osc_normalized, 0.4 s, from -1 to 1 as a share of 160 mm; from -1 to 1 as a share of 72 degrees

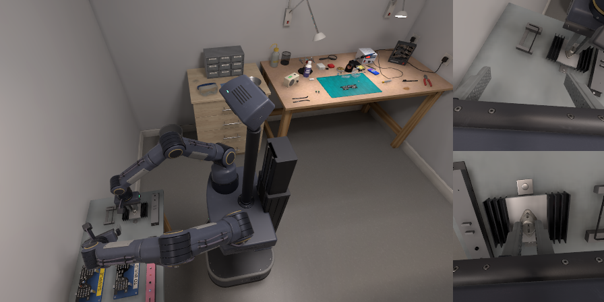R 554 -53 43, 0 0 -100, 100 0 0, 18. L 632 110 152, 22 -68 -70, -95 -31 0, 110. Base. Camera 179 595 1150, -11 -65 -75, -98 18 0

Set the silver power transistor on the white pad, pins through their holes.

[0.000, 0.004, -0.053, 0.000, 0.000, 0.000, 0.99, 0.000, 0.000, 0.000, 0.000, 0.000, 0.000, -1.00, 0.000, 0.000, 0.000]
